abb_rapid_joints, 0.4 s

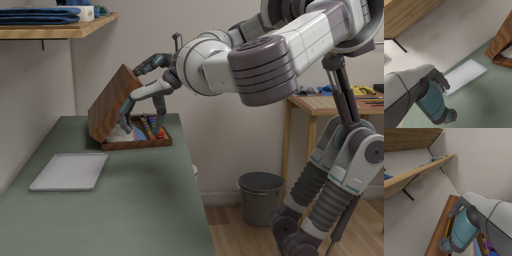R joints 40 74 -43 137 -7 -88 168, 619 -405 270, 90 12 -42, 13 -99 0, 41, tips 21 15 153, 21 99 154, 9 55 79. L joints 92 51 -91 132 26 -78 83, 607 96 175, 14 -1 -99, -99 9 -14, 59, tips 21 -18 153, 30 -98 155, 6 -98 154. Torso joints 498. Base. Camera 591 1367 553, -10 -95 -29, -99 11 0
T_ROB_R: MoveAbsJ [39.8,74.4,-42.8,137.4,-7.0,-87.6,167.7], vmax, fine, tool0;
T_ROB_R: g_MoveTo 41.4;
T_ROB_R: Set_thumb [20.9,15.3,153.4];
T_ROB_R: Set_index [21.4,99.1,154.5];
T_ROB_R: Set_middle [8.6,55.0,79.4];
T_ROB_L: MoveAbsJ [92.1,50.7,-91.4,131.6,26.0,-78.1,83.1], vmax, fine, tool0;
T_ROB_L: g_MoveTo 59.1;
T_ROB_L: Set_thumb [21.1,-18.2,153.1];
T_ROB_L: Set_index [29.8,-97.7,154.7];
T_ROB_L: Set_middle [5.9,-97.9,154.4];
Set_torso [497.9];
Set_base [0.0,0.0,0.0];

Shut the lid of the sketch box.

T_ROB_R: MoveAbsJ [38.4,75.5,-43.0,138.4,-6.9,-87.9,168.4], vmax, fine, tool0;
T_ROB_R: g_MoveTo 26.0;
T_ROB_R: Set_thumb [23.5,42.6,149.5];
T_ROB_R: Set_index [24.8,72.4,149.8];
T_ROB_R: Set_middle [8.6,55.0,79.3];
T_ROB_L: g_MoveTo 59.2;
T_ROB_L: Set_thumb [21.2,-18.5,153.1];
T_ROB_L: Set_middle [5.9,-97.8,154.4];
